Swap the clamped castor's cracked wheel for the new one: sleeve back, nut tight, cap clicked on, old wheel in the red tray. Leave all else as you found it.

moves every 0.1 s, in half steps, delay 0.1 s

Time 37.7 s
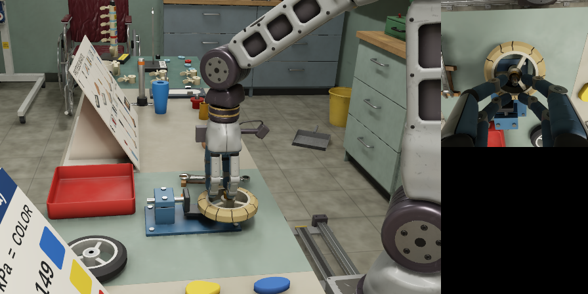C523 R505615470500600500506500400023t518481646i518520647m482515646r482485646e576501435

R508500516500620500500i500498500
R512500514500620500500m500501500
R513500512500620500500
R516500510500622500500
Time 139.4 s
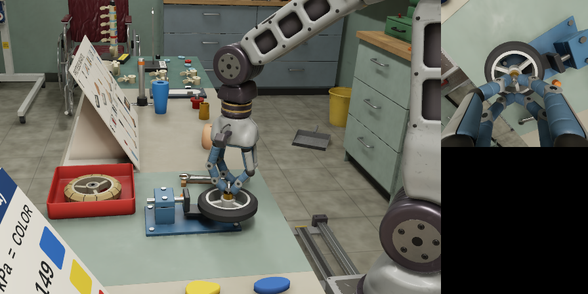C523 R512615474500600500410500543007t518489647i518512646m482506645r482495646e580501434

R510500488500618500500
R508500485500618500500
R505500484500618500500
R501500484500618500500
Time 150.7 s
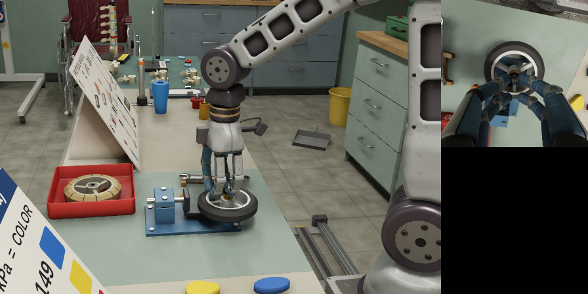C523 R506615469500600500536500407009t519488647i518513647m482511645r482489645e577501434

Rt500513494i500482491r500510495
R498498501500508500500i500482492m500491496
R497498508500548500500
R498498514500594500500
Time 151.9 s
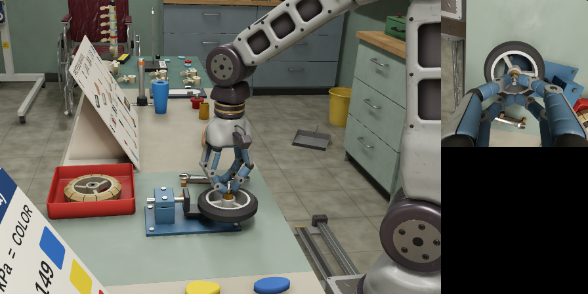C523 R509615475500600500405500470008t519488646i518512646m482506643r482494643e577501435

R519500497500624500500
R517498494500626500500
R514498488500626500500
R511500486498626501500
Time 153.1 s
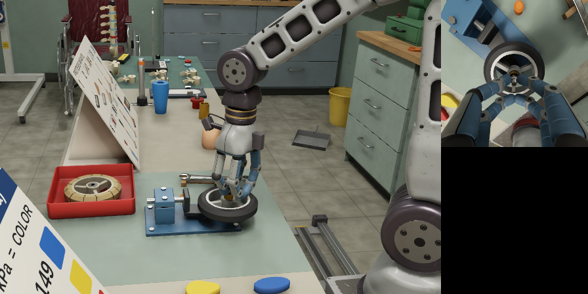C523 R513615467500600500568500573008t519488646i518512646m482506643r482494643e583500432

R481500494500626500500
R481498498500618500500
R487498500500578500500
R494500501500534500500t500510496i500487494m500493497r500507497
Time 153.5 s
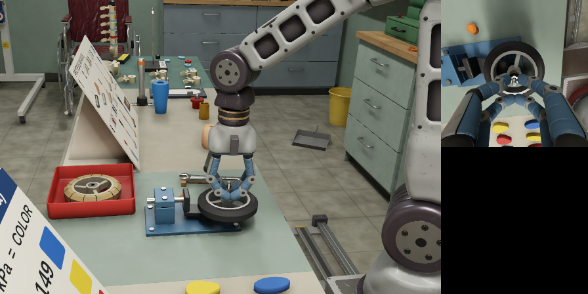C523 R510615466500600500600500496008t519488646i518512646m482506643r482494643e581501432

R498500501501508502500t500503499i500495498m500498499r500502499
Rt500499500i500499500m500501500r500499500
R500498500500502500500i500500499
R502500499500494500500t500499500i500500499m500501500r500499500
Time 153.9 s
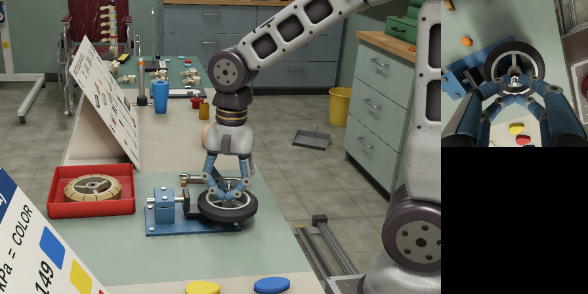C523 R509615466500600500598500481010t518488647i518513647m482507643r482493643e580501433

R507500501500454500500t500499500m500501500
R514500502500410500500t500497500i500502500m500503500r500497500
R517500503500386500500t500496500i500503500
R516500505500380500500i500503500
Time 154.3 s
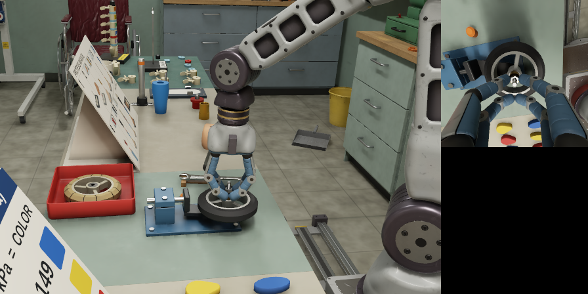C523 R510615466500600500599500510013t518486647i518515646m482508643r482492643e581501432

R516500510500378500500m500503501r500497501
R514500513500378500500t500499500m500505502r500495502
R511500517500380500500t500499500m500506503r500494503
R506500517500380500500m500506502r500494502
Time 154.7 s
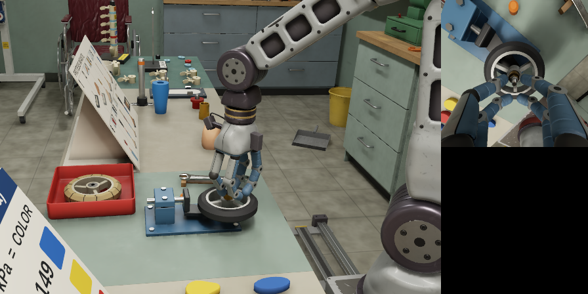C523 R513615468500600500558500581019t518482647i518518646m482512644r482488644e583500432

R503500519501378502500m500504502
R498500519501378502500i500501500r500497501
R496500518500380500500
R490500516502380499500
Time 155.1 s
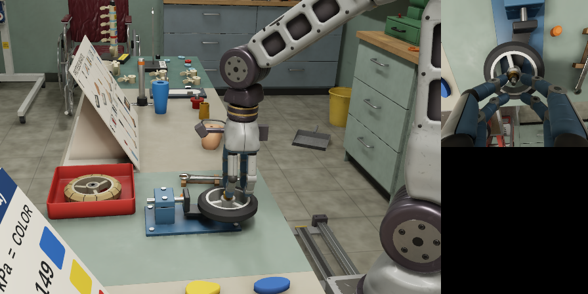C523 R514615472500600500478500598020t518482647i518518646m482518646r482483646e583500432

R488500515502378499500
R486500512500378500500
R484500508500380500500
R482500505501380502500
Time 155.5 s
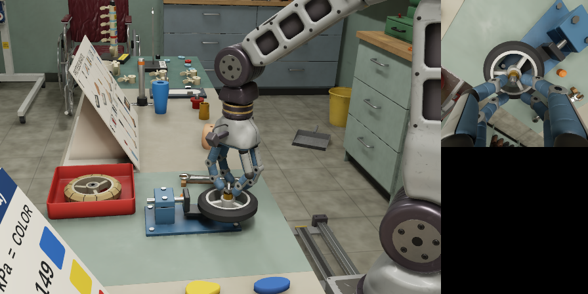C523 R512615474500600500418500557021t518482647i518519646m482518647r482482647e580501434

R482500500500378500500
R482500496500378500500
R482500491500380500500
R483500488500380500500
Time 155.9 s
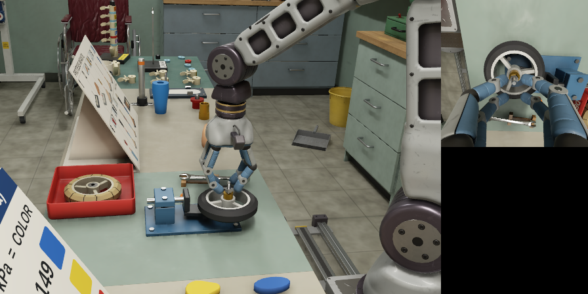C523 R508615475500600500406500466021t518482647i518519646m482518647r482482647e577501436

R486500487500380500500
R492500484500378500500
R495500482500378500500
R498500483500384500500t500502500i500499500m500498500r500502500
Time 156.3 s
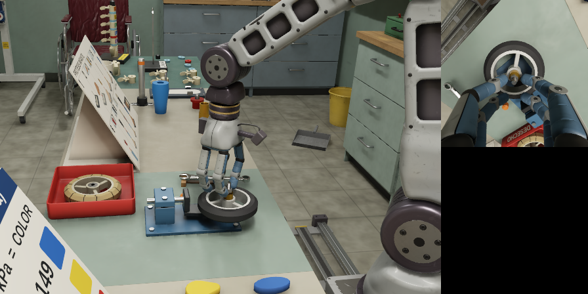C523 R506615472500600500462500407021t518482647i518519646m482518647r482482647e576501435

R502500486500404500500t500505500i500496500m500495500r500505500
R503500487500430500500t500505500m500495500
R501500493500462500500t500505500i500496500m500495500r500505500
R499500498500484500500i500496500
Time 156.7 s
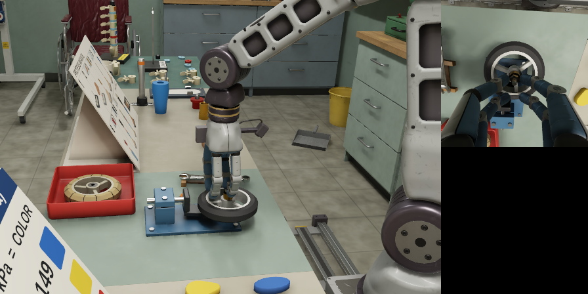C523 R506615469500600500529500404014t518486647i518516646m482515647r482485647e577501435

Rt500503499i500497499m500496499r500503499
Rt500507497i500491497m500491496r500509496
Rt500511495i500485493m500485493r500515493
Rt500511494i500484492m500486492r500514493
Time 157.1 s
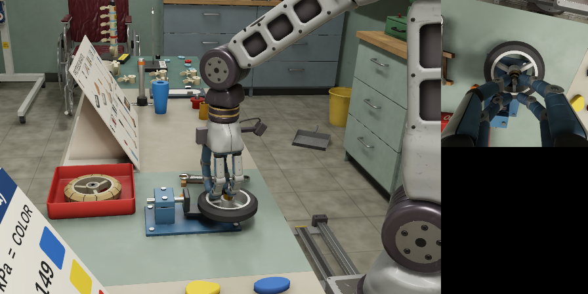C523 R506615469500600500536500407010t518488647i518514646m482509646r482490645e577501435

Rt500513494i500483492m500487494r500512494
R500500504500526500500r500512494
R499498512500572500500i500482492m500487494r500513494
R499498516500610500500
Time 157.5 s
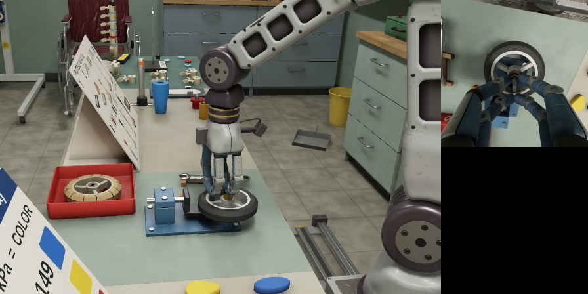C523 R506615469500600500531500405008t518489646i518512645m482505644r482494643e577501435

R503500519500624500500
R507500519500626500500
R511500517500626500500
R514498513500626500500
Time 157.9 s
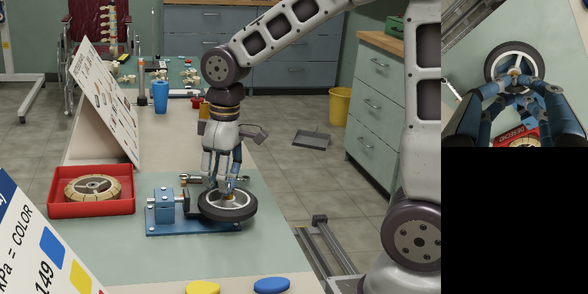C523 R506615473500600500452500412008t518489646i518512645m482505644r482494644e576501436

R514498511500624500500
R517500507500624500500
R517500503500626500500
R517498498500626500500
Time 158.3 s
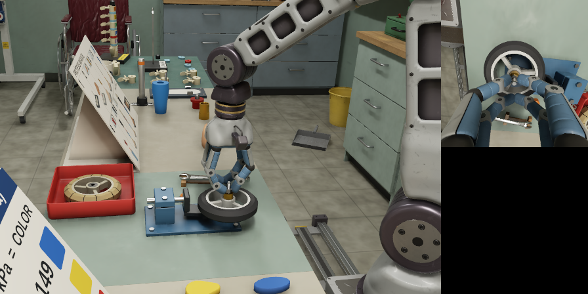C523 R509615475500600500402500480008t518489646i518512645m482505644r482494644e578501435

R517500494500626500500
R516500492500626500500t500514494i500484493
R514498488500626500500m500488495r500512495
R510500484498626501500
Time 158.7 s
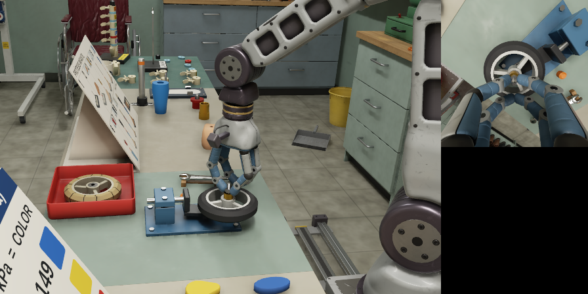C523 R513615474500600500422500563008t518488646i518512645m482505644r482494644e581501434

R506500481500626500500t500512495i500487495m500490496r500510496
R502500481500626500500t500511496i500488495m500491496r500509496
R497500481500624500500t500510496i500489496m500493496r500507497
R494500483500624500500t500509496i500490496m500494497r500506497
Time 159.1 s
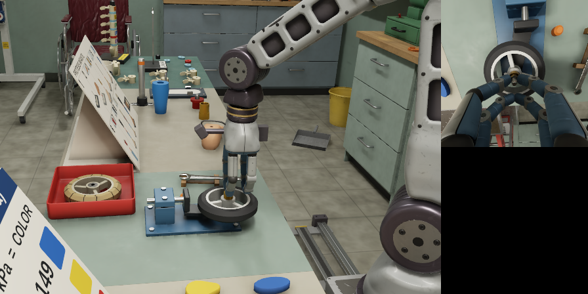C523 R514615470500600500499500600008t518488646i518512646m482505644r482494644e583500432

R490500485500626500500t501507497i500492497m500496498r500504498
R486500487500626500500i500494498m500497499r500502499
R483500488500626500500t501506498m500498499
R482500491500626500500m500497499
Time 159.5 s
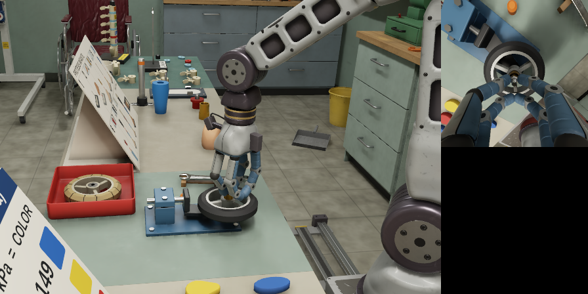C523 R513615467500600500576500565009t518488647i518512646m482506644r482493644e583500432

R480500497500626500500
R484500499500600500500m500497499
R492500502500554500500t500505498i500494498m500498499r500502499
R498500501500518500500t500502499i500497499m500499500r500501500
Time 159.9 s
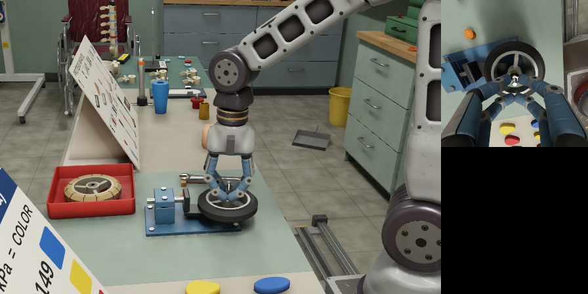C523 R509615466500600500599500489009t519488647i518513646m482506645r482493644e581501433

Rt500499500i500499500m500499500r500501500
R500500500500502500500i500501500m500501500r500499500
Rt500499500
R504502500500476500500t500499500i500501500m500501500r500499500
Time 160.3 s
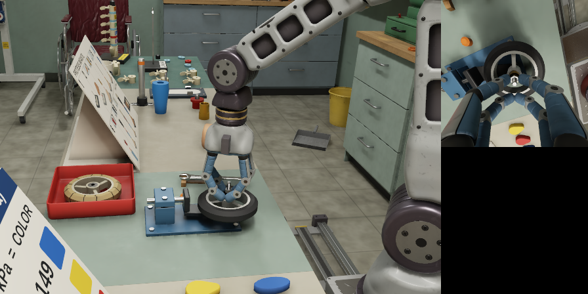C523 R509615466500600500598500481011t519487647i518514647m482507645r482493645e580501433

R511502499500430500500t500499500i500501500m500502500r500498500
R516500501500396500500t500495500i500505500m500506500r500494500
R518500504500382500500i500505500m500509501r500492501
R516500510500380500500r500493502
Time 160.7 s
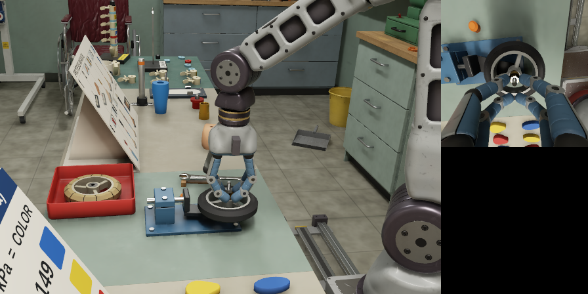C523 R511615466500600500598500521015t519485647i518516647m482509645r482490645e582501432

R514500513500378500500i500501500m500506501r500495501
R512498514500378500500i500499500r500497501
R508500516500378500500
R505500518500380500500
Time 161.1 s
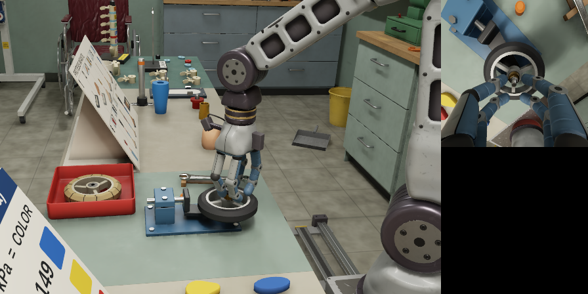C523 R514615468500600500550500587022t519481647i518519647m482517646r482483646e583500432

R501500520500380500500r500499500
R498500519501380502500
R493500517501378502500
R489500514500378500500
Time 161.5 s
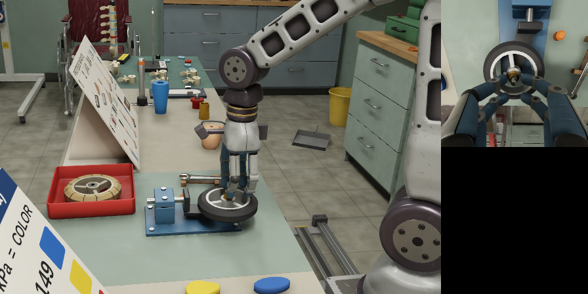C523 R514615472500600500468500595021t519481647i518518647m482518646r482482646e582500433

R487500514502378499500
R485500510500380500500
R483500506500380500500
R481500503500380500500
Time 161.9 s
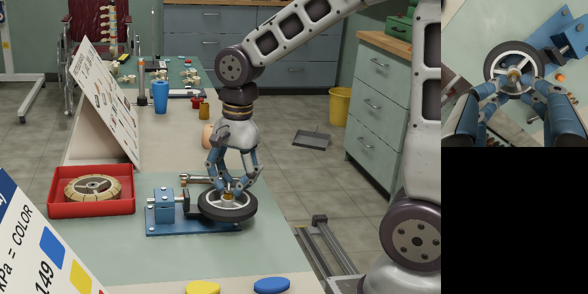C523 R512615475500600500408500539021t519481647i518518647m482518646r482482646e580501434

R481500498500378500500
R481500494500378500500
R484500490501380502500
R486500487501380502500
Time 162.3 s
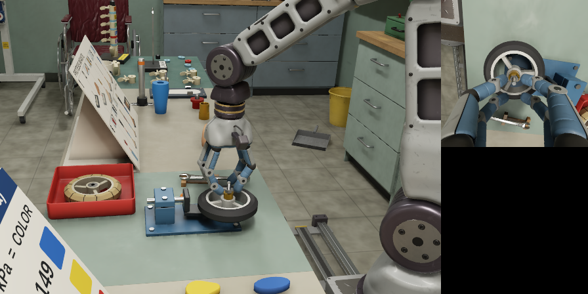C523 R508615475500600500410500457021t519481647i518518647m482518646r482482646e577501436

R488500486500380500500
R492500484500378500500
R495500482500378500500
R500500482500392500500t500505499i500496500m500498500r500503500
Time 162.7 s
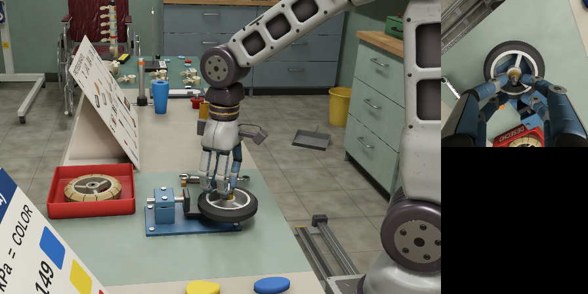C523 R505615472500600500472500404021t519481647i518518647m482518646r482482646e576501436

R502500486500416500500t500506500i500495500m500496501r500505500
R503500492500446500500i500495500
R501500497500474500500t500503500i500496500m500496500r500505500
Rt500502499i500497499m500497499r500502499
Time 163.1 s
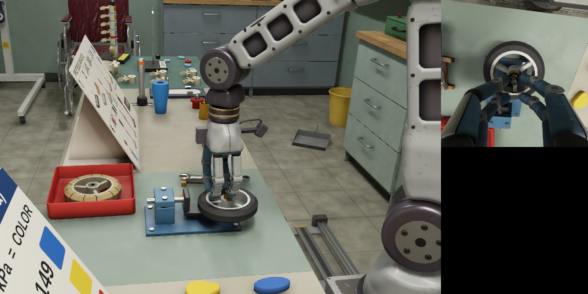C523 R506615469500600500533500405012t519486647i518514647m482515647r482485646e577501435

Rt500507497i500489496m500491496r500509497
Rt500512495i500482492m500485493r500515493
Rt500513494i500481491m500484492r500516492
Rt500514494i500480491m500487494r500513494
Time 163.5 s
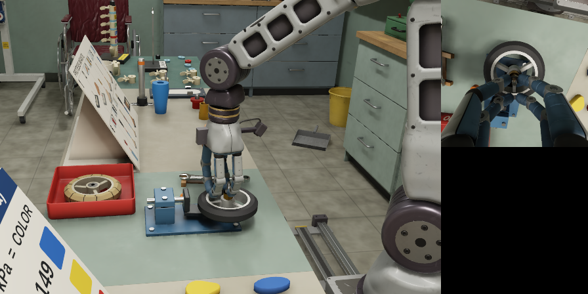C523 R506615469500600500536500407008t519488646i518513646m482507644r482493644e577501435

R498500501500508500500i500480491
R499500507500548500500
R498500514500594500500
R500500518500620500500
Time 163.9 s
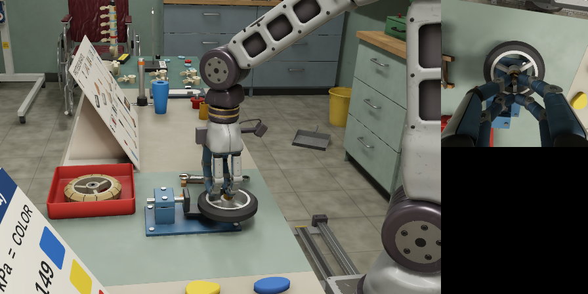C523 R505615469500600500524500403008t518489646i518512646m482506643r482495643e576501435

R503500519500624500500t500512495i500482492m500490496r500510496
R509500518500624500500r500509496
R513500516500626500500t500512495i500483493m500491496
R515500512500626500500t500511495i500485493m500492496r500508496
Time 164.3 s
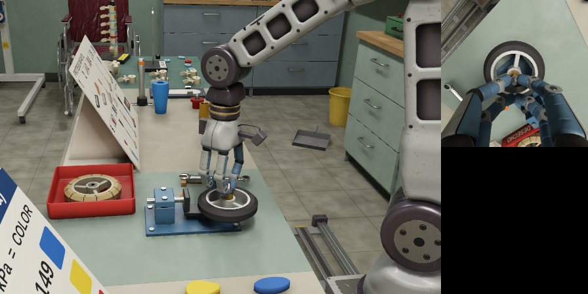C523 R506615473500600500443500418008t518488646i518512646m482506644r482494644e576501436

R516500510500626500500t500510496i500486494m500494497r500506497
R518500504500626500500t500509497i500487495m500495498r500505498
R518500500500626500500
R519500497500624500500t500509496i500488495m500496498r500505498
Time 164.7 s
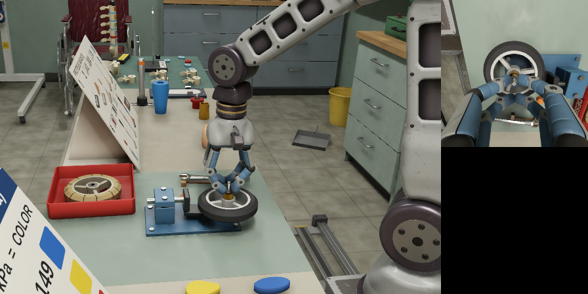C523 R510615475500600500400500491008t518488647i518512646m482506644r482494644e578501435

R517500494500624500500t500508497i500490497m500497499r500503499
R515500490500626500500t500507497i500493497m500499499r500501499
R512500485499626498500t500506498i500494498m500499500r500500499
R509500482499626498500t500505498i500495498m500501500r500499500
